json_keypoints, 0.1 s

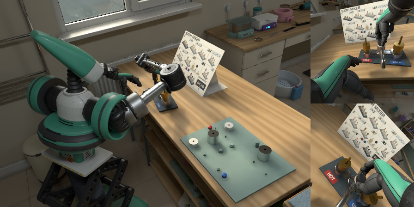R 602 -99 109, 0 1 -100, 91 -41 0, 22, tips 16 29 124, 24 64 125, 7 67 125, -10 43 56, -22 42 51. L 529 54 73, -6 -46 -89, -97 23 -5, 96, tips 15 12 123, 21 -106 124, 4 -106 125, -13 -107 122, -28 -104 102. Base. Camera -527 -834 927, 67 47 -58, 51 -85 -10
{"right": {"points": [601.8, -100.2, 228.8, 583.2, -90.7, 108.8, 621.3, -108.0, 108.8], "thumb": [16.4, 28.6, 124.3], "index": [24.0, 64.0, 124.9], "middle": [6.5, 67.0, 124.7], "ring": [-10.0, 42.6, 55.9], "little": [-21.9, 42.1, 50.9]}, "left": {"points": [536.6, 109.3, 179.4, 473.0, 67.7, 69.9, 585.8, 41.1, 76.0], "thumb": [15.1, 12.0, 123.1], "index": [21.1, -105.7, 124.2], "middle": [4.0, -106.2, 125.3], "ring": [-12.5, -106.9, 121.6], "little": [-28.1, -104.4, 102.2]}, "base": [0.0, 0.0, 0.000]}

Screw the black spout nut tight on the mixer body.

{"right": {"points": [600.8, -100.1, 231.4, 580.6, -92.8, 111.4, 621.6, -105.6, 111.4], "thumb": [14.4, 27.6, 124.3], "index": [23.9, 64.6, 124.9], "middle": [6.7, 68.1, 124.7], "ring": [-10.1, 42.8, 55.8], "little": [-21.2, 41.3, 51.5]}, "left": {"points": [536.3, 108.8, 179.6, 472.7, 67.3, 70.0, 585.5, 40.7, 76.1]}, "base": [0.0, 0.1, 0.000]}
